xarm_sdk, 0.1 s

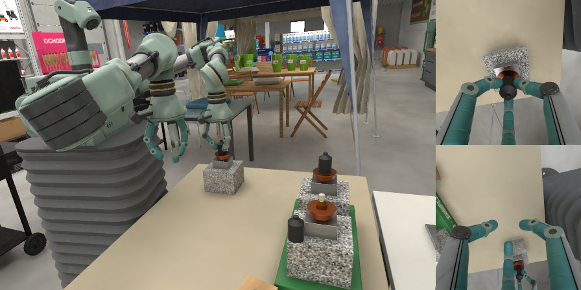R 360 -196 229, 0 0 -100, -56 83 0, 44, tips 0 -30 146, 26 15 146, -26 15 146. L 434 64 153, 2 -1 -100, -99 -11 -1, 23, tips 0 19 145, 16 -10 145, -18 -10 145. Base. Camera 620 -831 476, -20 92 -33, 98 19 -8
right.set_servo_cartesian([359.6, -195.8, 228.8, 180.0, 0.1, -145.7])
right.set_gripper_position(262)
right.move_thumb(0.0, -29.6, 146.5)
right.move_index(26.0, 15.1, 146.4)
right.move_middle(-25.9, 15.1, 146.5)
left.set_servo_cartesian([434.2, 64.0, 153.5, -179.2, -0.7, -84.0])
left.set_gripper_position(137)
left.move_thumb(0.0, 19.0, 145.1)
left.move_index(16.5, -10.0, 145.2)
left.move_middle(-17.6, -9.6, 144.8)
base.move(0.0, 0.0, 0.0)

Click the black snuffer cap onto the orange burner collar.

right.set_servo_cartesian([360.7, -196.0, 228.6, 180.0, 0.0, -145.7])
right.set_gripper_position(261)
right.move_thumb(0.0, -29.5, 146.4)
right.move_index(26.0, 15.3, 146.3)
right.move_middle(-25.9, 15.2, 146.4)
left.set_servo_cartesian([434.1, 63.8, 152.9, -179.3, -0.6, -83.9])
left.set_gripper_position(156)
left.move_thumb(0.0, 21.0, 145.1)
left.move_index(18.5, -11.0, 145.2)
left.move_middle(-19.6, -10.6, 144.8)
base.move(0.0, 0.1, 0.0)
